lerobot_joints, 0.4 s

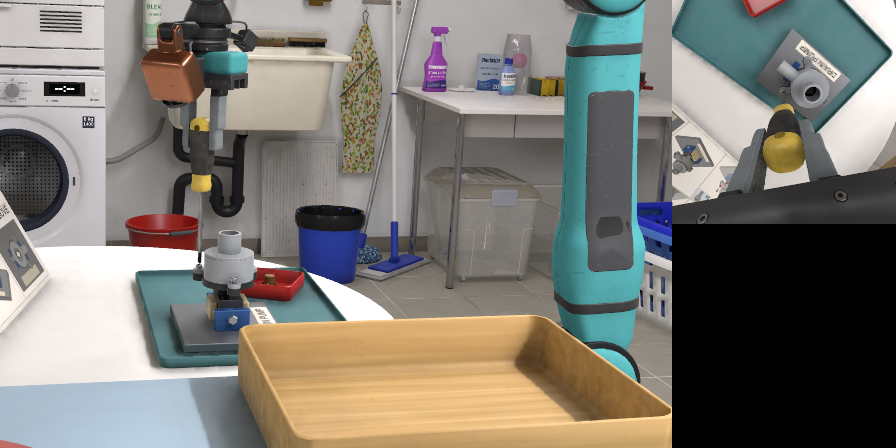R joints 7 -2 100 0 82 -57, 632 -73 983, 0 0 -100, -76 65 0, 31. Camera 874 1430 1217, -27 -94 -22, -96 27 5
{"j1.pos": 7.4, "j2.pos": -2.1, "j3.pos": 99.6, "j4.pos": 0.1, "j5.pos": 82.3, "j6.pos": -57.1, "grip.pos": 28}

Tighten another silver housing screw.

{"j1.pos": 7.4, "j2.pos": -1.7, "j3.pos": 99.1, "j4.pos": 0.1, "j5.pos": 82.9, "j6.pos": -115.4, "grip.pos": 21}
